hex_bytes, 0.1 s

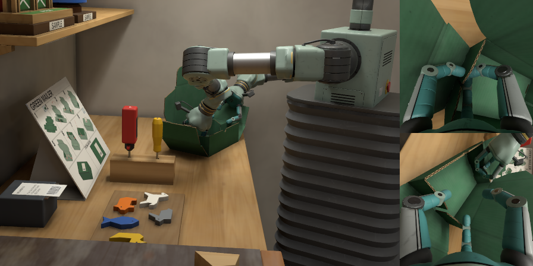R 101 478 1970, -49 53 -69, -82 -56 15, 66, tips 0 -40 144, 36 21 145, -36 21 144. L -30 539 1796, -45 85 28, -35 -46 82, 1, tips 0 9 130, 9 -5 132, -6 0 130. Base. Camera 1438, 1 27 96, 100 -5 0

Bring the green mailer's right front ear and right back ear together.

7F080080F83B8358487DB8007F38008008008008008008008037FD7F8800800800FD180082280D8467E18277CD7E7820800800800
